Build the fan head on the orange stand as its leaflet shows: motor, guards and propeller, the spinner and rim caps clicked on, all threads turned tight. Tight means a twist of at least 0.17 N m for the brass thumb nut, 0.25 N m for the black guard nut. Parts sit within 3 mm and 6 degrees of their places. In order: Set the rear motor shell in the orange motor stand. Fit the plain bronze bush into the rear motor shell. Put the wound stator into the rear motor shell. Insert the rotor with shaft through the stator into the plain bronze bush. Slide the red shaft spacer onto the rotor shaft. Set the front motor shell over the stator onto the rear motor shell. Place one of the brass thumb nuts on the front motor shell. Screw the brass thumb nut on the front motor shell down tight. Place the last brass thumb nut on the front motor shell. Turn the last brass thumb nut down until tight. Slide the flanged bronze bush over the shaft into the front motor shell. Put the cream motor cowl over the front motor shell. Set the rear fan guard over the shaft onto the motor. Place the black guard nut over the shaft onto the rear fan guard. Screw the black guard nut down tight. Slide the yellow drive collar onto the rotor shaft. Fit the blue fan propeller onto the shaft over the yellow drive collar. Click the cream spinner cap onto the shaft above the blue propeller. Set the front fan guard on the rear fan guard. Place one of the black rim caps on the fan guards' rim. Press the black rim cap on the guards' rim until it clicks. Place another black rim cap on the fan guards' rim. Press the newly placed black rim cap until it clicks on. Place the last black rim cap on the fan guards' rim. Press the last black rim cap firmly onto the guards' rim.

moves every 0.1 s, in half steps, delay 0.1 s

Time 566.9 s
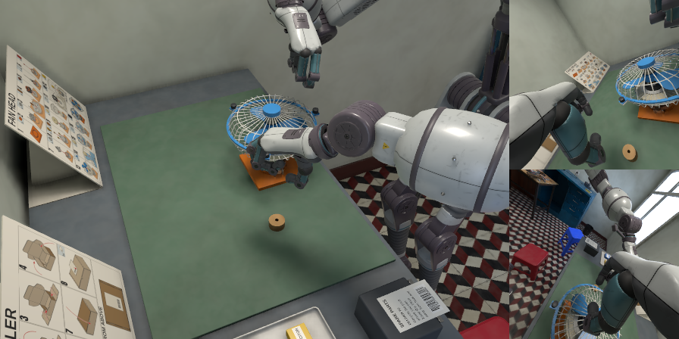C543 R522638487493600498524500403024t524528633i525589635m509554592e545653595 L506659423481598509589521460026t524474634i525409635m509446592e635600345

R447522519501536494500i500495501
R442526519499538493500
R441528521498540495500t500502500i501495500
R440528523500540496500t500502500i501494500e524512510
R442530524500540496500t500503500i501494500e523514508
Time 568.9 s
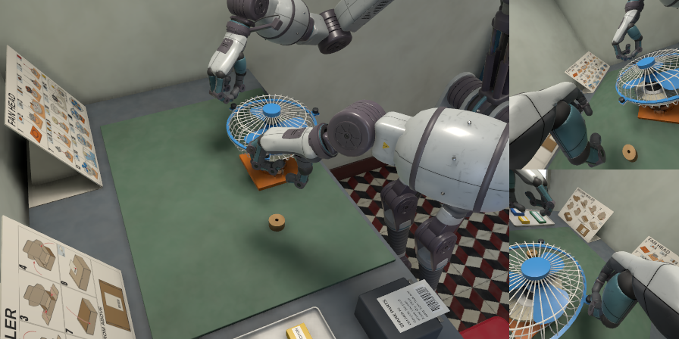C543 R479661502506600494431500428000t524549634i528566636m509554592e559661600 L506659423481598509589521460026t524474634i525409635m509446592e635600345

R502520501t500502499
R501522498i500498499m500500496
R500520500m500500497
R500520500
R500520500
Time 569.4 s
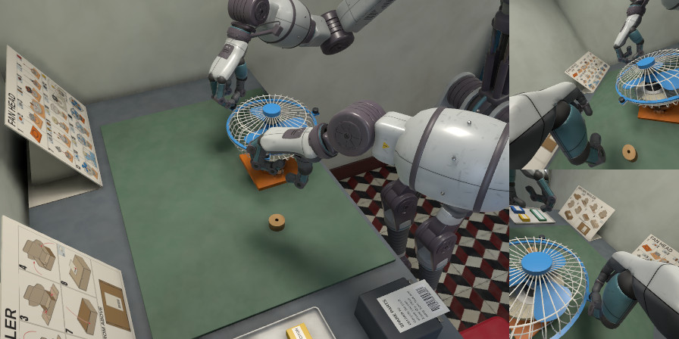C543 R479665502506600494431500428000t524549633i528565635m509554586e561662600 L506659423481598509589521460026t524474634i525409635m509446592e635600345

Rt501502499i501497499
Rt501505498i501495498m500500498
Rt502506497i501493497m500500496
R503512499
Ri501494498m500500496
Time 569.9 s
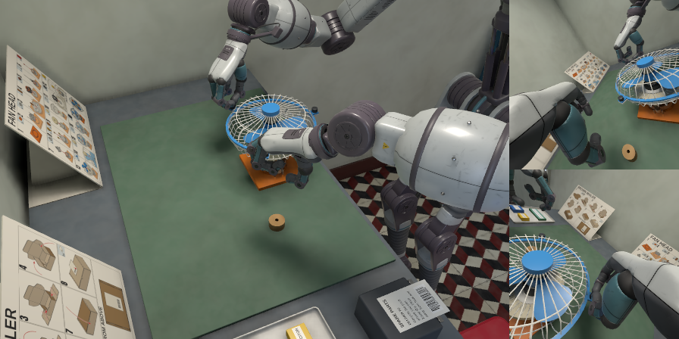C543 R479666503506600494431499428000t524549632i528564634m509554583e562662600 L506659423481598509589521460026t524474634i525409635m509446592e635600345

Rm500501497
hold
R500504500t502505498i501495498m500501498
R499498502i501495499
R498492504t501504499
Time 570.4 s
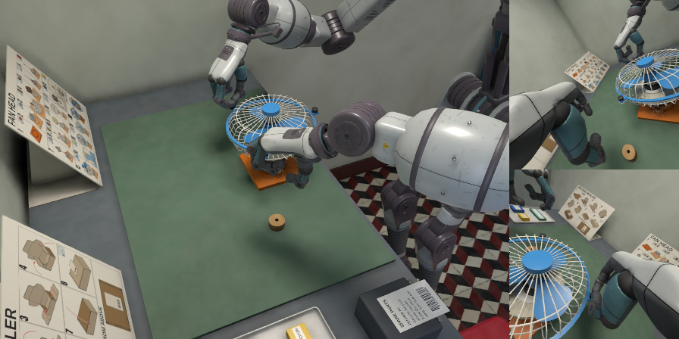C543 R479666503506600494431500428000t524549632i528564634m509556579e562662601 L506659423481598509589521460026t524474634i525409635m509446592e635600345

R497488505i501496499
R497492505t501501499i500501499m500499503
Rt500494500i498509500m500500507
Rt500489502i498514501m500497510
Rt500490501i498513501m500499510
